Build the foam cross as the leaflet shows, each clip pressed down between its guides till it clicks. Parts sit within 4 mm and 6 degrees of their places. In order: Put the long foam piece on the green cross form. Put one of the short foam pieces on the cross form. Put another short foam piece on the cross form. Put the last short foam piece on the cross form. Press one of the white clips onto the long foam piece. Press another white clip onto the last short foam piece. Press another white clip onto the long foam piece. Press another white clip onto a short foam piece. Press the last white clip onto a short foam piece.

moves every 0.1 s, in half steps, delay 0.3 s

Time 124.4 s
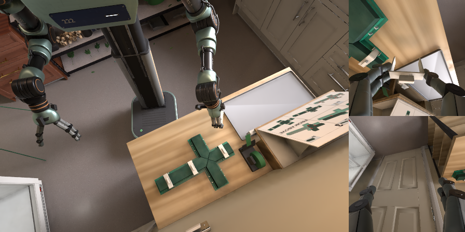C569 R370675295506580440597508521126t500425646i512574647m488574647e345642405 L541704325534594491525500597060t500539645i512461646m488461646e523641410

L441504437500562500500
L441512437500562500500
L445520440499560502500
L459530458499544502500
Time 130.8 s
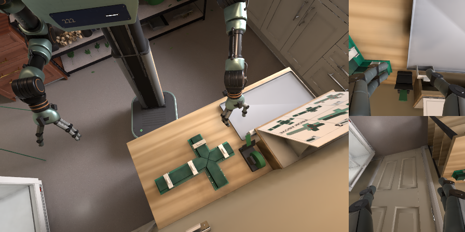C569 R370675295506580440597508521126t500425646i512574647m488574647e345642405 L565712327519589460590501544079t500548645i512452646m488452646e548618418

L553504489
L523502495498500499500
L506498500
hold
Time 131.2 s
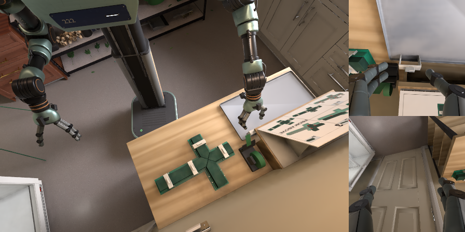C569 R370675295506580440597508521126t500425646i512574647m488574647e345642405 L583712323520588457590501543079t500548645i512452646m488452646e552616412

hold
hold
hold
L496498501
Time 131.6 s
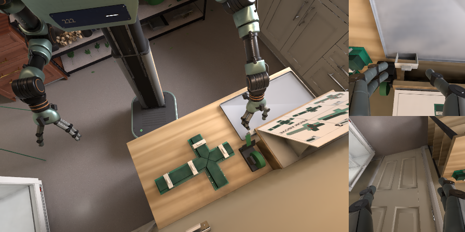C569 R370675295506580440597508521126t500425646i512574647m488574647e345642405 L585712323520588456590501543079t500548645i512452646m488452646e552617410

hold
hold
L497498501
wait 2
L502510494
L506522487499500497500
L508534482
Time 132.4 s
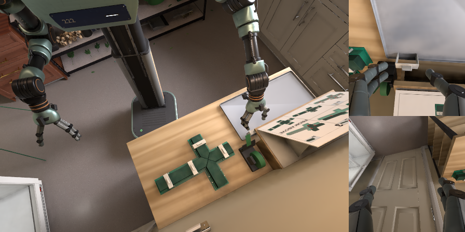C569 R370675295506580440597508521126t500425646i512574647m488574647e345642405 L585712323520588457590501543079t500548645i512452646m488452646e551617411

L510538478
L507538479
L506532483t500499500i500501500m500501500
L503520491t500495500i500504500m500504500
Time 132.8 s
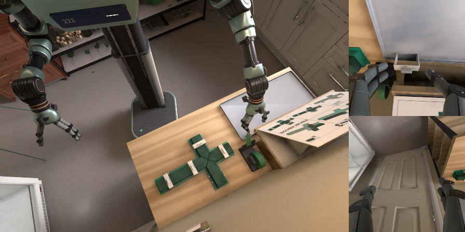C569 R370675295506580440597508521126t500425646i512574647m488574647e345642405 L586717320521587456590500543079t500548645i512452646m488452646e548623407

L499508496t500499500i500501500m500501500
L500502500t500494500i500504500m500504500
Lt500501500i500500501m500500501
Li500500501m500500501
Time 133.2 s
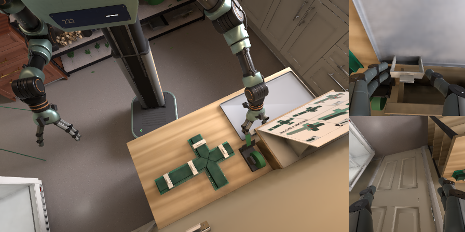C569 R370675294506580440597508521126t500425646i512574647m488574647e345642405 L588724316521587456590500543077t500547645i512453646m488453646e543629400

Lt500496500i500504500m500504500
Li500504499m500504499
Li500504499m500504499
Lt500495500i500505500m500505500
